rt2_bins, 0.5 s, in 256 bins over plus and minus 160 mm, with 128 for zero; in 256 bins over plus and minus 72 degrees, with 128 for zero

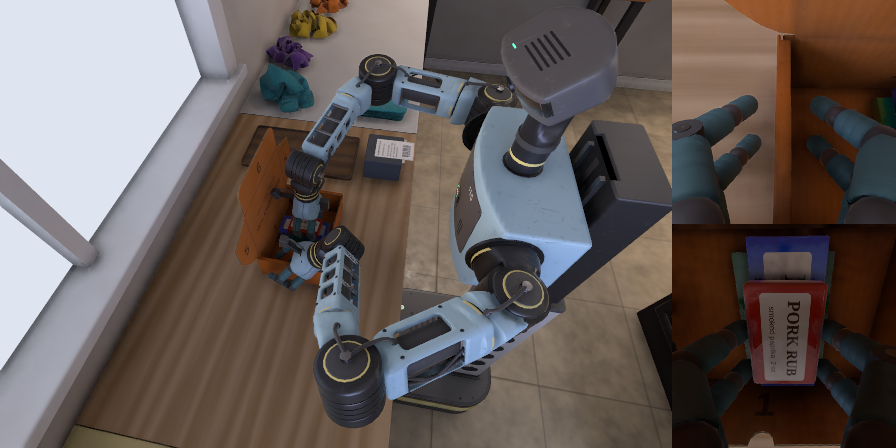R 468 -22 48, 2 0 -100, -4 -100 0, 49, tips 19 -32 131, 19 34 131, -19 33 131, -19 -32 131. L 506 113 45, 70 -3 -72, -4 -100 0, 40, tips 18 28 131, 19 -28 131, -19 -28 131, -19 28 131. Base. Camera 293 508 846, 11 -56 -82, -98 -18 -1

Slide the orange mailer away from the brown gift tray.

0 128 128 129 128 128 128 137 128 116 130 128 146 132 128 146 132 128 110 132 129 128 122 130 128 128 194 128 122 129 128 133 128 128 134 128 128 122 128 128 128 128
